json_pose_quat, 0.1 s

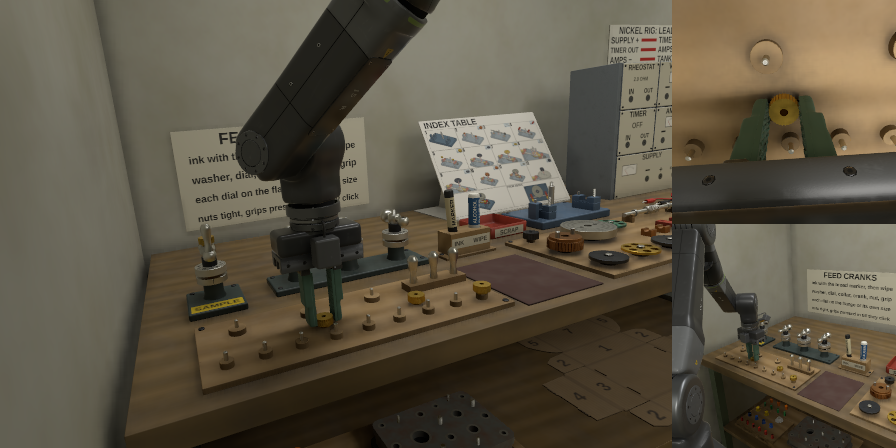R 522 269 887, 0 0 -100, 2 -100 0, 23. Camera 19 415 1129, 92 -32 -22, -35 -93 -8
{"arm": {"position": [0.522, 0.269, 0.887], "rotation": [0.001, 1.000, 0.012, -0.001], "gripper": 0.023}}

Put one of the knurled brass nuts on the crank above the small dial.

{"arm": {"position": [0.521, 0.269, 0.893], "gripper": 0.015}}
